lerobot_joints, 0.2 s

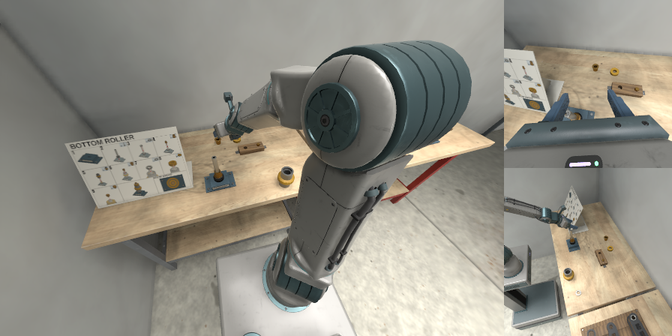R joints 34 3 45 125 32 6 142, 567 111 288, 71 22 -67, 30 -96 -1, 73. Torso joints 541. Base. Camera 0 132 699, 64 -15 -75, -23 -97 0
{"j1.pos": 34.2, "j2.pos": 3.1, "j3.pos": 45.3, "j4.pos": 125.0, "j5.pos": 32.4, "j6.pos": 6.2, "j7.pos": 142.3, "grip.pos": 67, "t1.pos": 540.7, "forward.pos": 0.0, "left.pos": 0.0, "turn_left.pos": 0.0}

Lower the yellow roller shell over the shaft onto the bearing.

{"j1.pos": 40.6, "j2.pos": 0.3, "j3.pos": 44.2, "j4.pos": 124.2, "j5.pos": 41.5, "j6.pos": 12.5, "j7.pos": 131.2, "grip.pos": 68, "t1.pos": 540.6, "forward.pos": 0.0, "left.pos": 0.0, "turn_left.pos": 0.0}
